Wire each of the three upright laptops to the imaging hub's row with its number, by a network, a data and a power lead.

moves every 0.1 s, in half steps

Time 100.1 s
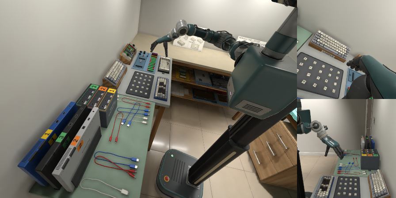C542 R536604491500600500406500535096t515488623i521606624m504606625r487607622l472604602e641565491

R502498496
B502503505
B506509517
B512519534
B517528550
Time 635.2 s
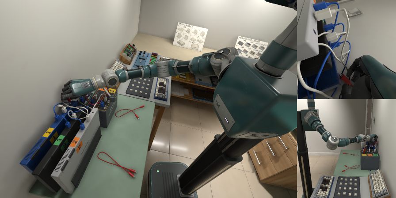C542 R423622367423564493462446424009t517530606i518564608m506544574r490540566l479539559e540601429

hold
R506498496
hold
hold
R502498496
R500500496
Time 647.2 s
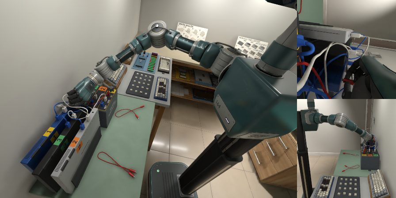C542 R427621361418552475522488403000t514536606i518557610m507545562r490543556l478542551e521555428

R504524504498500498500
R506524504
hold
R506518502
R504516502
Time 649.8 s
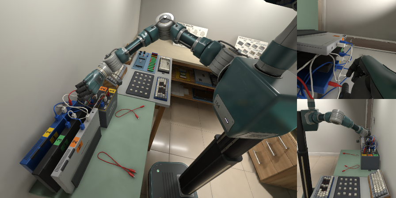C542 R438611363418552475522488403006t518532606i518563608m506543574r490540566l479539559e530547437

R504498500
R502498500
hold
hold
hold
R539494491500502498500t499496500i499503500
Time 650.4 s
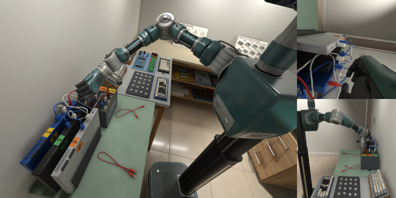C542 R438611364418552475522488403006t518532606i518563608m506543574r490540566l479539559e530547437

R577490482498506496500
R598502468495508492500
R597520456495512488500i500501500
R588538445499514482500
R580548441500514476500
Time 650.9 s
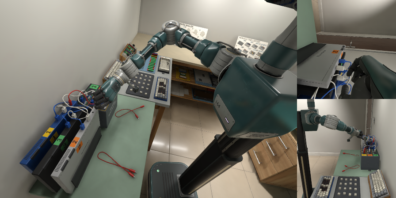C542 R460614356422559481511484402012t517528606i517566608m506543574r490540566l479539559e540557447

R573552440500512472500
R569554440502512470500
R566554442501512468500
R560552445503512466500
R554550447503510464500
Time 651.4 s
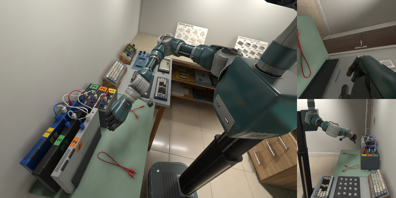C542 R477630341440579490496484401012t517528606i518566608m506543574r490540566l479539559e537571442

R552548448503508464500
R548548452501508464500
R547546456501508464500
R543544458501508464500
R541542459501506464500
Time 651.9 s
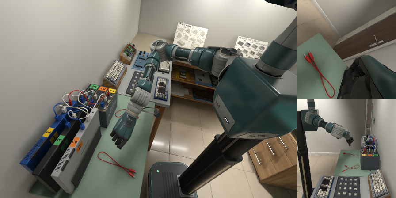C542 R490643329468595495484489402012t517528606i518566608m506543574r490540566l479539559e528576432

R541542461501506462500
R541542463499506462500
R539542463497506464500
R539544465497506464500
R539544467497506464500
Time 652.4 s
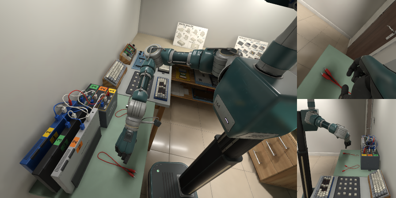C542 R502655319502600494476495403012t517528606i518566608m506543574r490540566l479539559e522581421

R539546467497506464500
R540548469497506466500
R538550471495506468500
R534550477496506474500
R527548484497504482500
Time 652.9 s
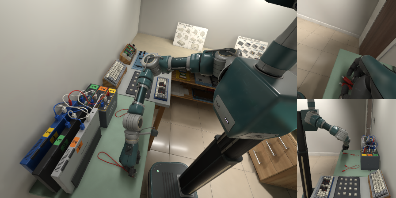C542 R512668312531595490470500405012t517528606i518566608m506543574r490540566l479539559e521589413

R517530491497502490500
hold
hold
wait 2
R502500498
R500500498
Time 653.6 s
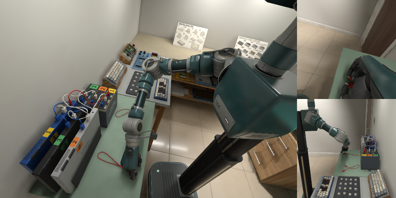C542 R514671311535593488469500405012t517528606i518566608m506543574r490540566l479539559e522593412

hold
R502500498
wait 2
R510514495503502514500
R517528491506506526500
R517526487504506528500
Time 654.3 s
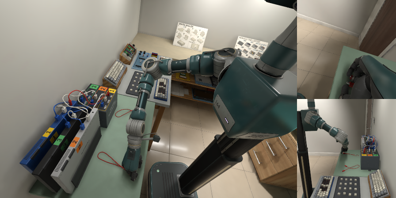C542 R515675310526596490467499406012t517528606i518566608m506543574r490540566l479539559e522593411

R509520489502506524500
R498514498501504516500
R490508503
R480504506
R474502506
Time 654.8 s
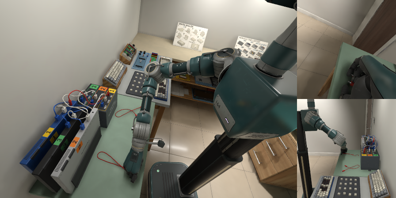C542 R513678310515598490465496407012t517528606i518566608m506543574r490540566l479539559e525598411

R475502508
R475500508
R480500506
R484502505t501500501
R492502503
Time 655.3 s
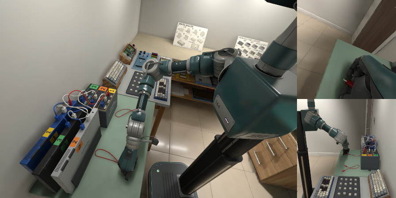C542 R507678312515598490465496406012t517528606i518566608m506543574r490540566l479539559e522595411

hold
hold
Rt499500500
Rt498500500
hold
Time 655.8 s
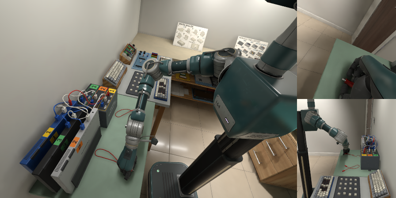C542 R506678312515598490465496406011t518528606i518566608m506543574r490540566l479539559e522594411

R494500502500506502500
R489502509500510502500
R487502511500508500500t499499501e502498506
R487502509e492486501
R485500507t499498501
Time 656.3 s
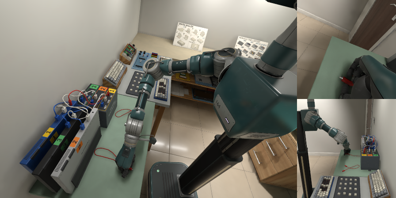C542 R503678314514598490460496408011t517529606i518566608m506543574r490540566l479539559e523594412

R490502505t499498501
R494502502
hold
hold
hold
R502502502
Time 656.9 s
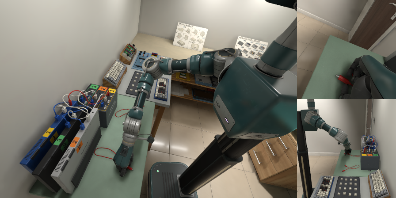C542 R501678315514598490460496408011t517528606i518566608m506543574r490540566l479539559e522593412

R500502506
hold
hold
hold
Rt500504501i500495500
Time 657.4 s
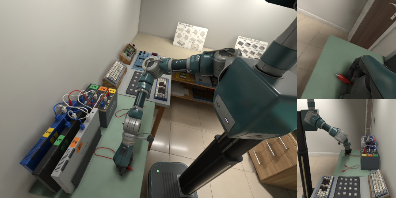C542 R501678316514598490460496408011t517528606i518566608m506543574r490540566l479539559e522592412

R502502500t500504500
Ri500495500
Rt500503500i501495500
Ri501495500
Rt500502500i501495499
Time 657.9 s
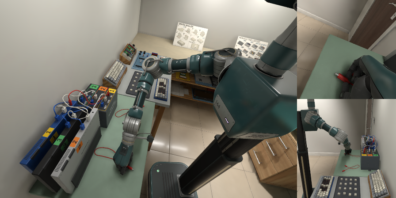C542 R501678316514599490460496408003t518533606i519558608m506543574r490540566l479539559e522592412

Rt500503500i500494499
Rt500500499i500498499
Rt500502498i500497498m500501498r500501498l500500499
Rt501505497i501495496m500500497r500500497l500500497
Ri501495497m500500497l501500497
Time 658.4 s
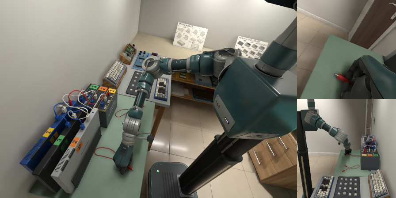C542 R501678316514598490460496408000t518534605i519556607m506543572r491540564l479539557e522592412

Rt500504499m500500497r500500497
Rt500502500i501497499m500500497r500500497l501501498
Rt500501500m500500497l500500498
Rm500500497r499501497l500500498
Rl500501499
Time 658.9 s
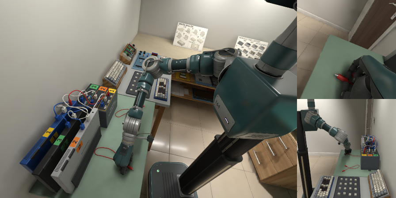C542 R501678316514598490460496408001t518534606i519557608m506543567r490541560l479540554e522592412

Rm500501499l500501499
hold
R506500504
R515496513
R520496520
R522498520
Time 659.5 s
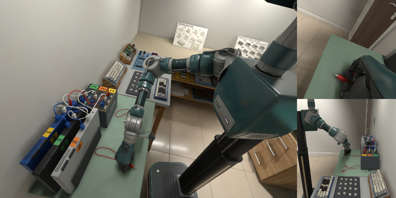C542 R503678319514599490460496408001t518534606i519557608m506544567r490541559l479541554e523592415

R517502515
hold
R502500500
hold
hold
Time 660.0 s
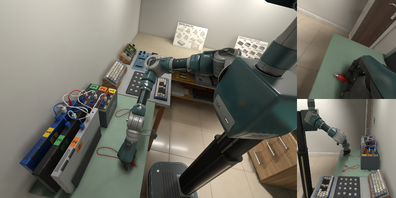C542 R505678321514598490460496408001t518534606i519557608m506544567r490541559l479541554e525592418

hold
R502498500i500498499
Rt500499500i500499500
R504498498500502498500i500501500
R504498498498502496500t500498500i500502500
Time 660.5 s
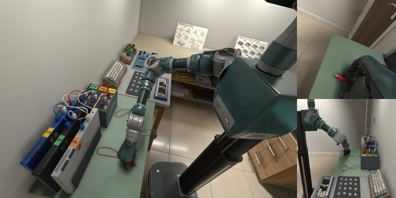C542 R505678321514598490460496409003t518533606i519557609m506544567r490541559l479541554e525592418

R506500498495504488500t500498500i500503500
R506502498493508483500t500497500i500503500
R506502496490510479500t500496500i499506499m500499503r500500502l500500502
R506502498490508481500t500498500m500499505r500501503
R504502498493504489500m500500505r500500504e496496496
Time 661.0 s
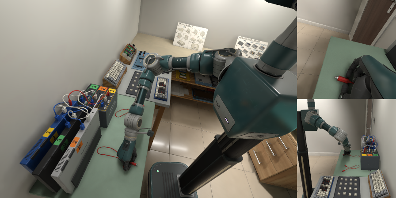C542 R506678320527594481454496411009t518529606i518564608m506543570r490541561l478541555e523589417

Rm500500502r500500503l500500502
Rt500499501m500500503
Rm500500503r500500502l500500502
Rm500500503
R506504498502488500500m500501502
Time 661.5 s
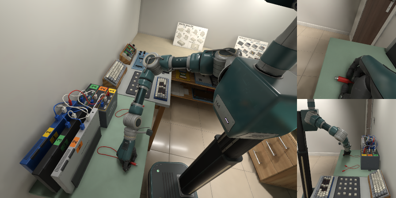C542 R506678320529593480453495412010t518529606i518565607m506543574r490541565l478540558e522589416

R508504499500476500500t499498501r500499501
R508504499500480500500l501499501
hold
R506504500t499498502
Rt498498502l500499501
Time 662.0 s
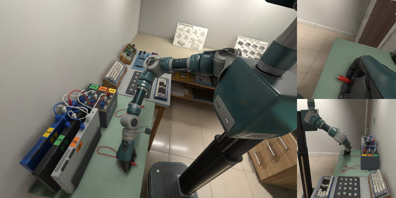C542 R507678320531594483463496407010t518530606i518565607m506544575r490540566l479540559e524592416

Rt499500501i500498500m500500499
Rt499503501i500495500
hold
Rt499503500i500495500
Rt499503500i500495500
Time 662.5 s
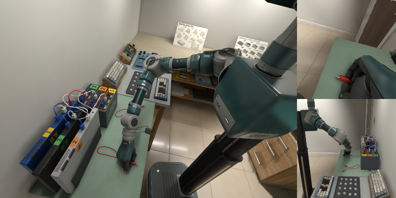C542 R507678321531594483463496407005t518532606i518560608m506544574r490540566l478539560e524592416

Ri500495500
Rt499502501i500499500
Rt499500500i500499499
Rt500502499i501496498m500500497r500501498l501501498
Rt500504498i501494497r500500497
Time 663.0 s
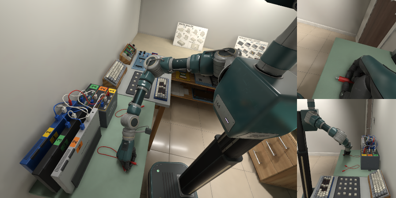C542 R507678321531594483463496407002t518534605i518557608m506544574r490540565l479539559e524592416

Rt500505498i501493497m500500497r500500497l501501497
Rt500505498m500500497r500500497
Rm500500497r500500497l500500498
Rt500505498m500500497r500500497l500500498
Rm500500497r500500497l500500498
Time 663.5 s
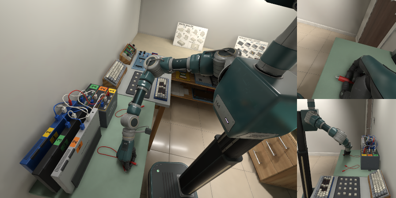C542 R507678321531594483463496407000t519535605i519556608m506544568r490540561l479540555e524592416

hold
Rm500500497r500501497l500501498
R504500498t500506497i502493496m500500497l500501498
R502486500500498502500t500509496i502491495l500501498
R498468502498496504500i502490495m500501498r500501499
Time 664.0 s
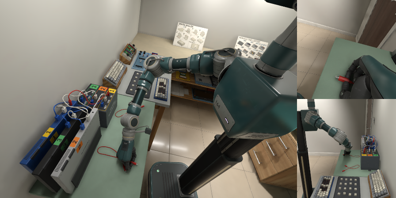C542 R507678321531594484464496407000t518535606i519556607m506544564r490541557l478541552e524591417

R489450507497494508500t500507497i500493497l500501499e498468520
R481440514497492514500t500504498i500496498r500501499
R474428520496486520500r499501499
R468420527494482527500
R464414531494482531500
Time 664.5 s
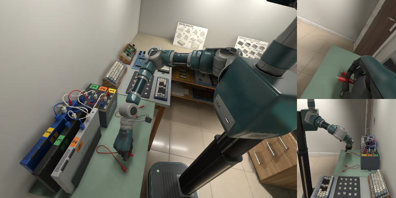C542 R500661325518597482475487404001t518535606i519556608m506545563r490542556l478542551e525582425

R464416531494482531500
R465420533494482531500e524470542
R465422533495482533500e523472538
R465424533495482533500e525474536
R467428533495482533500
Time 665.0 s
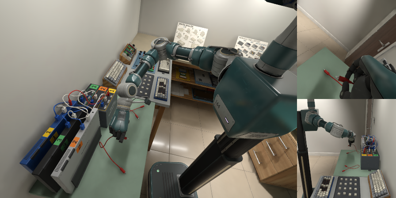C542 R490640335493597478496478402001t518535606i519556608m506545563r490542556l478542551e531573436

R467432533495484535500
R468436531497486534500
R466440529497486534500
R466446527497488534500
R466452525497488534500
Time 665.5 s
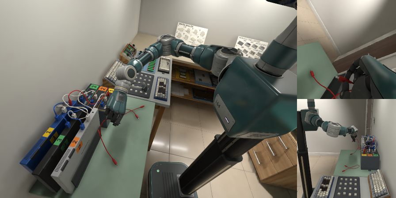C542 R479623343466590472516477404001t518535606i519556608m506545563r490542556l478542551e538570443

R466456525499488536500
R464460523497488536500e517496515
R464466521497490536500e515502511
R461470519497490536500e513510507
R459476519497490536500
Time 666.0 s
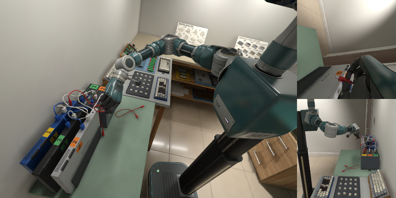C542 R469613349442574466533483407001t518535606i519556608m506545563r490542556l478542551e542571446

R457480518495490537500
R453484516495490535500
R449490512495488535500
R445494513493488537500
R439500511493490535500
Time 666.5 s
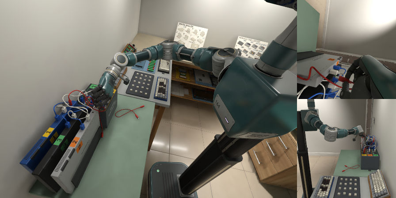C542 R455608354426551456547490412001t518535606i519556608m506545563r490542556l478542551e542580443

R437502511494492531500e481540467
R440506507496494522500e473530464
R448506504497496514500e473522466
R470504500
hold
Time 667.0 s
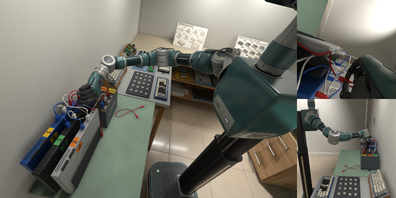C542 R440609356421536450552495415001t518535606i519556608m506545563r490542556l478542551e537587436

R504498498
hold
hold
R500508498498500500500
R500516500
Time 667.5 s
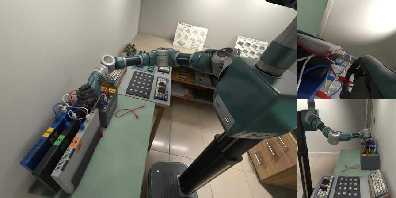C542 R440609356421536450552495415001t518535606i519556608m506545563r490542556l478542551e537587435

R502522500e503524490
R502520500t501505498i500496498e507526489
R504518498
R502514498
R502510498
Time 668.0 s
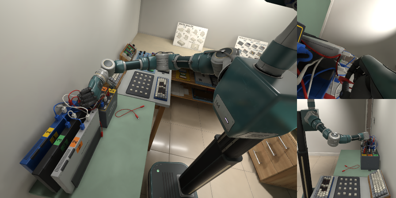C542 R440615356421536450552495415001t518535606i519556608m506545563r490542556l478542551e538592433

R502506498
hold
hold
R504498498
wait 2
R505500492500500498500
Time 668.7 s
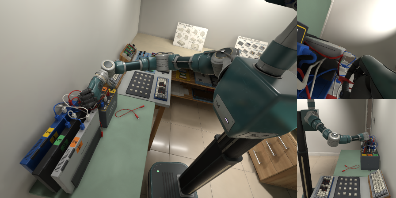C542 R440616356421536450552495415001t518535606i519556608m506545563r490542556l478542551e538592433

R507500483
R508498477
R506498475
R504498478
R503498482
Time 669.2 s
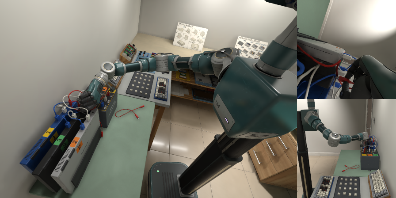C542 R441616351422536450552494415001t518535606i519556608m506545563r490542556l478542551e537593432

R503500488t500504498i501495497
R501500490
hold
R502498498
R502498506
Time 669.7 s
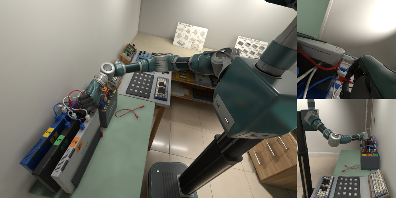C542 R441616350422536450552494415001t518535606i519556608m506545563r490542556l478542551e537593431

R501498512
R501500512
R501498510
hold
hold
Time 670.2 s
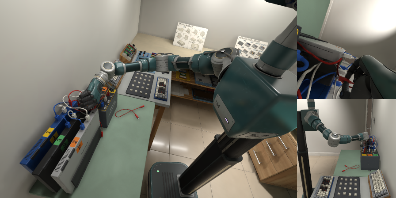C542 R440616353422536450552494415001t518535606i519556608m506545563r490542556l478542551e537593432

hold
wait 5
R502498496494500496500
R500500494487500493500
R499502490485500493500
R501500486487502493500e499522482
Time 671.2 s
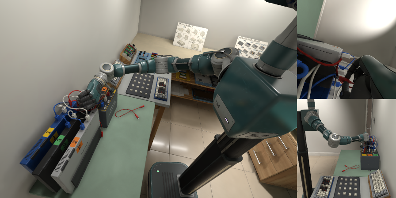C542 R440616351423535447552485416001t518535606i519556608m506545563r490542556l478542551e537595430

R503500482492500495500e499518482
R501498482496500496500
R501500484
R501500488
hold
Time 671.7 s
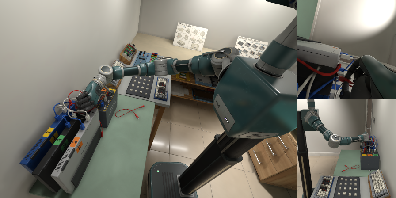C542 R440616348424535446551481416001t518535606i519556608m506545563r490542556l478542551e537598427

R504498498
R504496506504500504500
R505496514509500507500
R503496518513500509500
R503498516515500507500
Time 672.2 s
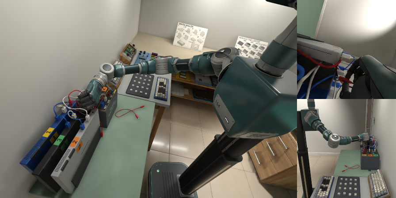C542 R440616351422535448552489415001t518535606i519556608m506545563r490542556l478542551e537597429

R503498508510500505500
R502498502
hold
hold
R504492500t500505498i501494498r500501500
R504486500
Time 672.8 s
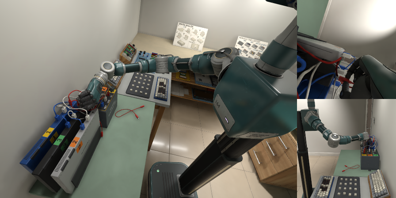C542 R440615352422536449552492415001t518534606i519556608m506545563r490543556l478542551e538595431

R502484494496500494500i501494497
R499488486493500487500
R498496480491500483500
R498502478493500485500t500506497i501494497
R499508484495500490500
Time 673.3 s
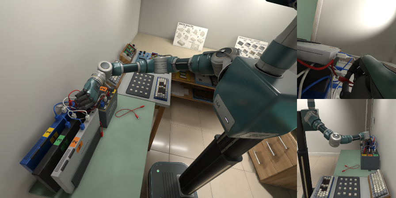C542 R439614349426541447550481416001t518534606i519556608m506545563r490543556l478542551e535595429

R501512492496500494500
R502514496
R502510498
R502506502506500500500t500507497i501493496
R501502508512498499500t501509496i502491495e491480507
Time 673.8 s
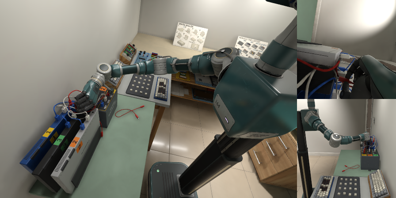C542 R439617349427543447550480416001t518534606i519556608m506545563r490543556l478542551e535596427

R497498514516498497500t501510496i502490495e487470509
R493498519520500496500t501511494i502489494
R493498519522500494500t500508496i501493496
R495498518521500492500t500506497i500494497
R496498522519500486500i500494497
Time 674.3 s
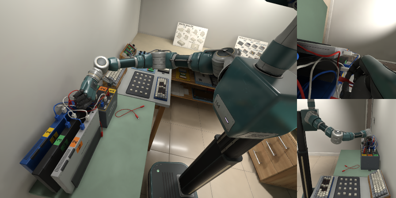C542 R437617354431556455550493414001t518534606i519555608m506545563r490543556l478542551e531588429

R494500525515500483500
R492502525514500479500
R492506521514500477500
R493512515514500479500
R497518508511500483500
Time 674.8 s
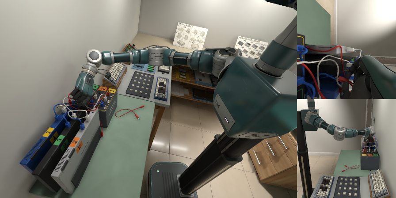C542 R435620360443573463549494413001t518534606i519555608m506545563r490543556l478542551e525582426

R500518504507500489500
R506518500
R516510495
R525502492e511500515
R533496489e516496523
